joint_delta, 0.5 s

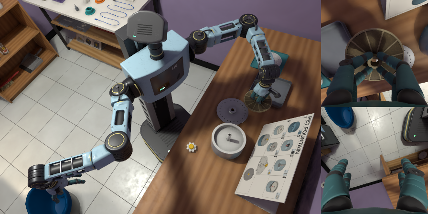R joints 101 26 81 85 80 95 -22, 215 -671 227, 0 0 -100, 0 100 0, 112, tips 19 -66 131, 19 66 131, -19 66 131, -19 -66 131. L joints 82 78 -86 112 -93 86 -55, 426 349 122, 1 -1 -100, 1 -100 1, 7, tips 19 13 130, 19 -11 130, -19 -12 130, -19 12 130. Torso joints 602. Base. Camera 712 -353 1201, -48 22 -85, 60 78 -14

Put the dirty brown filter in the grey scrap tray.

R500499500501500499500500 L444613491388508429276493t500494498i500511496m500509497r500488495 B500500500
